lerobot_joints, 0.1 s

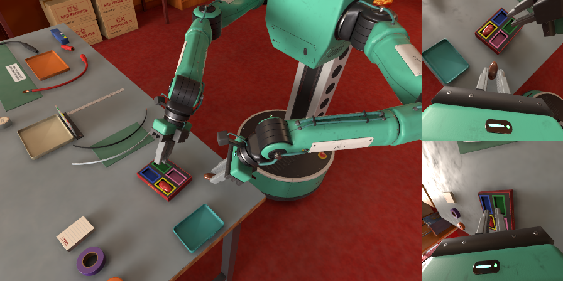R joints 88 -14 -93 35 -111 60 -48, 826 163 53, 54 13 -83, -80 -20 -56, 14. L joints 88 55 -92 87 99 -50 -16, 735 303 58, 43 -43 -79, -69 -72 1, 20. Torso joints 499. Camera 987 644 652, -39 -56 -73, -82 58 -1
{"right_j1.pos": 88.3, "right_j2.pos": -14.0, "right_j3.pos": -92.9, "right_j4.pos": 35.3, "right_j5.pos": -111.0, "right_j6.pos": 60.2, "right_j7.pos": -48.4, "right_grip.pos": 13, "left_j1.pos": 88.2, "left_j2.pos": 55.1, "left_j3.pos": -92.1, "left_j4.pos": 86.7, "left_j5.pos": 99.2, "left_j6.pos": -49.9, "left_j7.pos": -16.2, "left_grip.pos": 18, "t1.pos": 499.5}

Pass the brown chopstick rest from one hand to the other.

{"right_j1.pos": 88.1, "right_j2.pos": -14.3, "right_j3.pos": -92.9, "right_j4.pos": 34.7, "right_j5.pos": -111.0, "right_j6.pos": 59.9, "right_j7.pos": -48.7, "right_grip.pos": 13, "left_j1.pos": 85.4, "left_j2.pos": 52.7, "left_j3.pos": -87.6, "left_j4.pos": 80.8, "left_j5.pos": 109.3, "left_j6.pos": -56.6, "left_j7.pos": -36.9, "left_grip.pos": 0, "t1.pos": 499.4}
